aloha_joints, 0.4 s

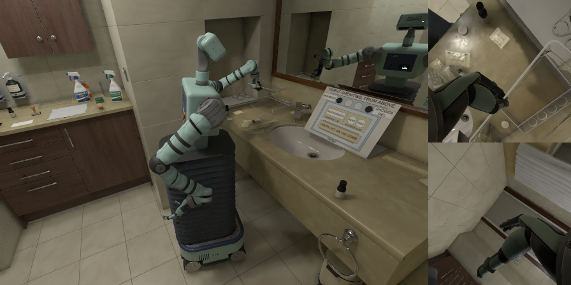R joints -51 12 -14 102 64 -144 153, -210 -230 187, -71 62 -34, -60 -78 -18, 81, tips 13 -10 103, 18 89 104, 3 90 105. L joints 42 63 -4 96 103 -130 -97, 549 468 551, 80 30 -52, 48 18 85, 0, tips 13 -33 104, 17 -44 104, 5 -44 105. Torso joints 237. Base. Camera -103 -1058 1028, 15 85 -50, 98 -20 -6
[0.732, 1.105, -0.069, 1.668, 1.795, -2.274, -1.686, 0.00, 0.013, -0.033, 0.104, 0.017, -0.044, 0.104, 0.005, -0.044, 0.105, -0.899, 0.212, -0.240, 1.784, 1.123, -2.506, 2.670, 1.00, 0.013, -0.010, 0.103, 0.018, 0.089, 0.104, 0.003, 0.090, 0.105, 0.237, 0.000, 0.000, 0.000]

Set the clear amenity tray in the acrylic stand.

[0.554, 0.959, 0.086, 1.582, 1.510, -2.075, -2.071, 0.01, 0.016, -0.064, 0.085, 0.016, -0.028, 0.096, 0.004, -0.035, 0.100, -0.897, 0.213, -0.241, 1.780, 1.122, -2.503, 2.668, 1.00, 0.013, -0.010, 0.103, 0.018, 0.089, 0.104, 0.003, 0.090, 0.105, 0.238, 0.000, 0.000, 0.000]
